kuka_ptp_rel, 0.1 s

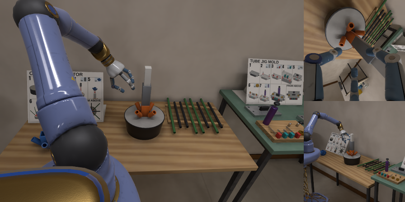R joints -29 46 -44 88 -8 55 95, 568 -146 286, -4 -60 -80, -7 -80 60, 63, tips 0 -41 146, 33 19 146, -34 20 147. Torso joints 568. Base. Camera -218 -76 704, 82 -21 -53, -19 -98 8

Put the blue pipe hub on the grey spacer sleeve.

PTP_REL {A1 -1.37, A2 -1.21, A3 1.49, A4 2.12, A5 1.51, A6 -1.32, A7 0.57}
GRIP(64.8)
